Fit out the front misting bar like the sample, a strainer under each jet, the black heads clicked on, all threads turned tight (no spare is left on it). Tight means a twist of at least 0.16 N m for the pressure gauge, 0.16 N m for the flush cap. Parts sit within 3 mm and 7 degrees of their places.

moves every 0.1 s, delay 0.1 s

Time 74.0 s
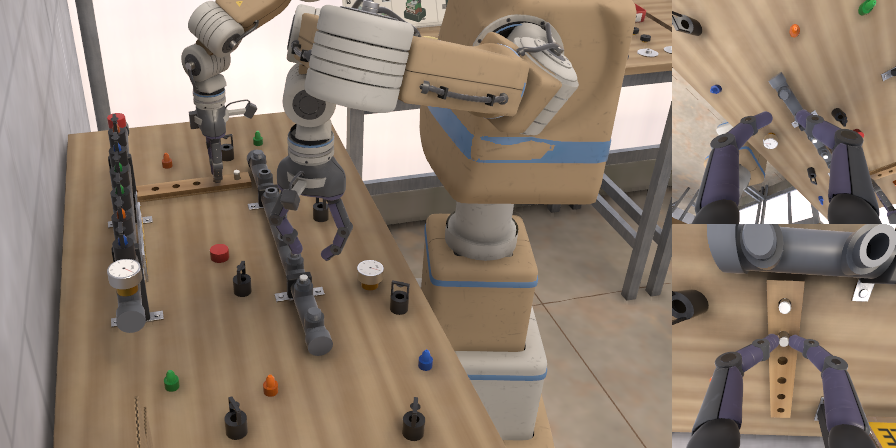C535 R446701596500600500526500403010t500486646i500513647e493605614 L495664482500600500404500529027t500522646i500479647e509574435

R505471500500496500500t500511495i500484492e500484507
R512459498500489500500i500485493
R520461496500480500500i500485493
R527472493500471500500t500510496
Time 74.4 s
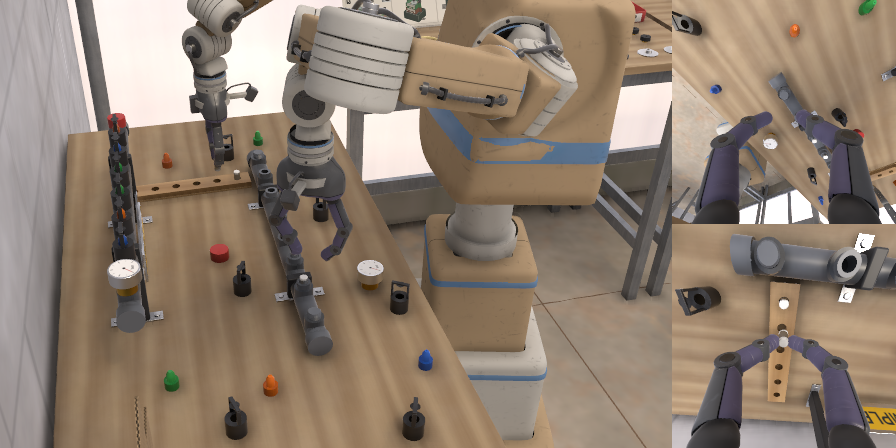C535 R448687595499600500536501407007t500487645i500511646e493594622 L495665482500600500404500529027t500522646i500479647e510574435

R531485492500465499500
R533493491500463499500
R531498491500465499500
R530499491500466499500
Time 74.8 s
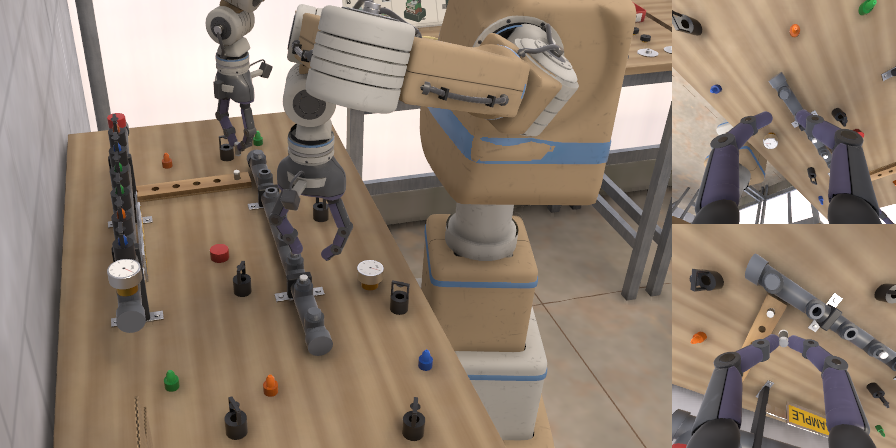C535 R461682591499600501577501436007t500487645i500511646e495587628 L495664483500600500404500529027t500522646i500479647e510575435

R525499493500471499500
R518498496500480500500
R512499497499488500500
R506499499499495499500
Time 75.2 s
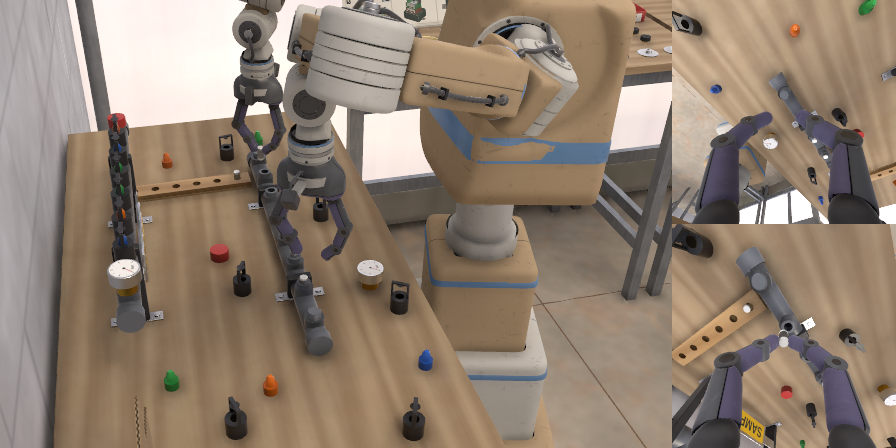C535 R470682588499600501595501470007t500487645i500511646e495585629 L495664482500600500404500529027t500522646i500479647e510575435

R502499501
hold
hold
hold
